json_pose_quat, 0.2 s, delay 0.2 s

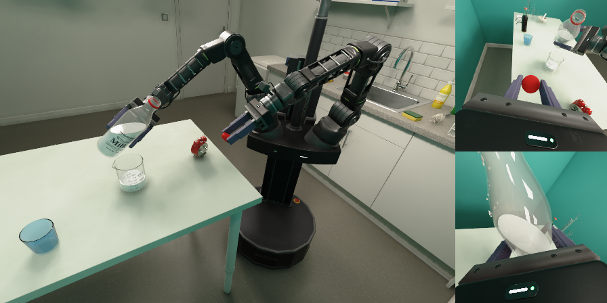R 596 -591 1104, 97 -10 -23, 10 -69 71, 82. L 524 -241 1134, 42 -68 -60, -86 -51 -2, 42. Camera 1156 -100 1516, -80 -18 -57, -26 96 6
{"right": {"position": [0.596, -0.591, 1.104], "rotation": [0.277, 0.735, 0.276, 0.554], "gripper": 0.082}, "left": {"position": [0.524, -0.241, 1.134], "rotation": [0.212, 0.776, -0.446, 0.393], "gripper": 0.042}}

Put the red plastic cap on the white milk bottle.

{"right": {"position": [0.602, -0.493, 1.104], "rotation": [0.226, 0.722, 0.293, 0.585], "gripper": 0.077}, "left": {"position": [0.521, -0.241, 1.139], "rotation": [0.211, 0.768, -0.455, 0.399], "gripper": 0.038}}
